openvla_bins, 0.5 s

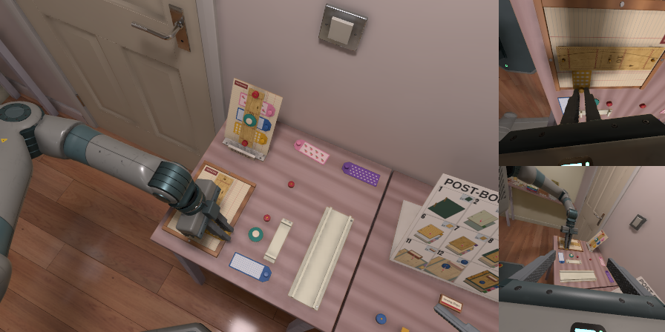R 246 273 556, -57 -48 67, 69 -72 7, 128. L -59 172 951, 40 53 75, 31 -84 44, 13. Base. Camera 1735, 0 -45 -89

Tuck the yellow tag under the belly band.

128 128 128 128 128 128 255 116 123 132 129 127 129 18 128 128 128
